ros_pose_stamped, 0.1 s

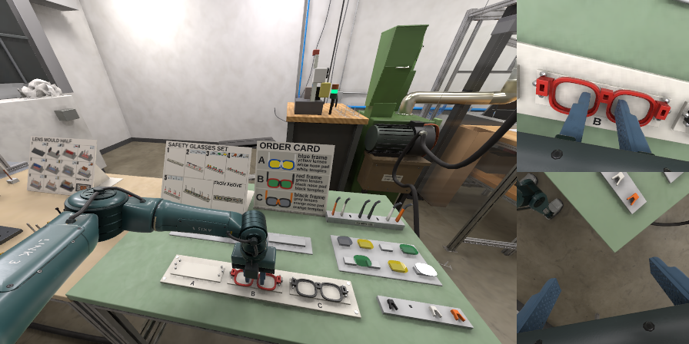R 233 -500 190, 2 2 -100, 84 -54 1, 110. L 397 35 29, 0 -1 -100, -8 -100 1, 32. Base. Head 4 30. Camera 119 6 546, 86 6 -50, 7 -100 0
right_pose: {position: {x: 0.2333, y: -0.4995, z: 0.1904}, orientation: {x: -0.878, y: -0.478, z: -0.011, w: 0.003}}
right_gripper: {position: 0.1100}
left_pose: {position: {x: 0.3974, y: 0.0354, z: 0.0287}, orientation: {x: 0.999, y: -0.041, z: -0.001, w: 0.005}}
left_gripper: {position: 0.0319}
base: {forward: 0.0000, left: 0.0000, turn_left: 0.000}
head: {pan: 0.069, tilt: 0.523}

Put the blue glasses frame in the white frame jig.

right_pose: {position: {x: 0.2334, y: -0.4995, z: 0.1904}, orientation: {x: -0.878, y: -0.478, z: -0.011, w: 0.003}}
left_pose: {position: {x: 0.3984, y: 0.0355, z: 0.0347}, orientation: {x: 0.999, y: -0.041, z: -0.002, w: 0.005}}
